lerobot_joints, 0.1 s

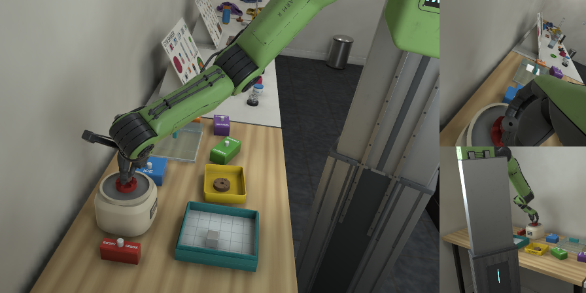R joints 5 31 73 -105 147, 319 -503 142, 7 -21 -98, -89 -45 3, 21, tips 15 29 124, 24 65 125, 6 65 124, -10 43 55. Torso joints 924. Base. Camera 806 9 683, -74 -41 -54, -53 84 10
{"j1.pos": 4.6, "j2.pos": 31.1, "j3.pos": 72.8, "j4.pos": -105.5, "j5.pos": 146.9, "grip.pos": 22, "thumb_x.pos": 14.6, "thumb_y.pos": 28.9, "thumb_z.pos": 123.6, "index_x.pos": 23.8, "index_y.pos": 64.9, "index_z.pos": 125.0, "middle_x.pos": 5.9, "middle_y.pos": 64.6, "middle_z.pos": 123.9, "ring_x.pos": -9.9, "ring_y.pos": 43.1, "ring_z.pos": 55.5, "t1.pos": 924.4, "forward.pos": 0.0, "left.pos": 0.0, "turn_left.pos": 0.0}

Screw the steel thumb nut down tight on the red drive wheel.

{"j1.pos": 10.5, "j2.pos": 29.4, "j3.pos": 64.5, "j4.pos": -109.1, "j5.pos": 164.6, "grip.pos": 6, "thumb_x.pos": 18.3, "thumb_y.pos": 46.9, "thumb_z.pos": 118.6, "index_x.pos": 22.8, "index_y.pos": 56.7, "index_z.pos": 122.9, "middle_x.pos": 5.9, "middle_y.pos": 57.8, "middle_z.pos": 121.9, "ring_x.pos": -9.9, "ring_y.pos": 42.9, "ring_z.pos": 55.8, "t1.pos": 924.4, "forward.pos": 0.0, "left.pos": 0.0, "turn_left.pos": 0.0}
